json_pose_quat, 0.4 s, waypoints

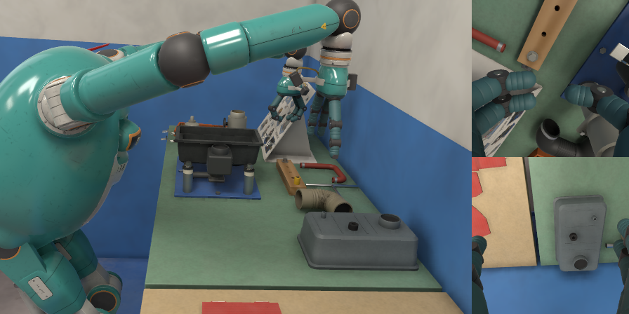R 589 -363 302, 0 0 -100, 0 100 0, 126, tips 0 -75 146, 12 74 147, -12 74 147. L 630 250 177, -3 0 -100, -90 -44 3, 25, tips 0 22 129, 12 -21 131, -12 -20 131. Base. Camera 316 -1290 572, 10 94 -32, 99 -8 7
{"right": {"position": [0.589, -0.363, 0.302], "rotation": [0.001, 0.000, 1.000, -0.001], "gripper": 0.126, "thumb": [0.000, -0.075, 0.146], "index": [0.012, 0.074, 0.147], "middle": [-0.012, 0.074, 0.147]}, "left": {"position": [0.630, 0.250, 0.177], "rotation": [0.007, 0.850, -0.527, -0.013], "gripper": 0.025, "thumb": [0.000, 0.022, 0.129], "index": [0.012, -0.021, 0.131], "middle": [-0.012, -0.020, 0.131]}, "base": [0.000, 0.000, 0.000]}

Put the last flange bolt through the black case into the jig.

{"left": {"position": [0.652, 0.282, 0.062], "rotation": [0.001, 0.869, -0.495, 0.000], "middle": [-0.012, -0.021, 0.131]}}
